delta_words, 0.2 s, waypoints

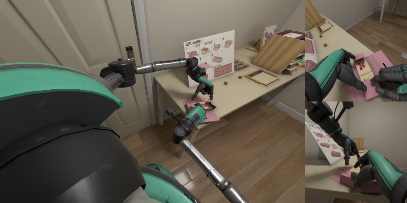R 198 466 355, 22 56 80, 82 -55 17, 6, tips 15 32 124, 16 62 126, 6 44 75, -9 40 66, -22 39 60. L 259 454 402, -6 92 -38, -99 -10 -10, 70, tips 15 13 123, 16 -101 125, 7 -43 75, -10 -40 66, -21 -39 60. Base. Head 45 45. Camera 515, -5 75 66, 100 7 0

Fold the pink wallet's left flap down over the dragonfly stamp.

R down 7 tipnear 1 ccw 1 tipright 1 open 15t494485502i500500500m500500500r500500500l500500500 L right 24 down 10 away 4 cw 1 tipleft 1t500500500i500496499m500500500r500501500l501500500 B500500500 E499500
